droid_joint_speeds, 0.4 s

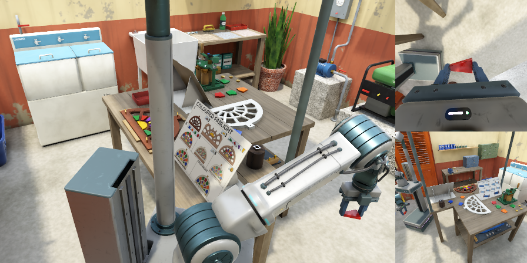R joints -31 60 22 76 -26 49 -39, 508 431 99, 1 0 -100, 99 17 1, 53. Torso joints 615. Base. Camera 112 -396 870, -16 83 -53, 98 21 3

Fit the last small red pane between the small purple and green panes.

[0.00, 0.00, 0.00, 0.00, 0.00, 0.00, 0.00, 0.62, 0.000, -0.268, 0.021, -0.401]
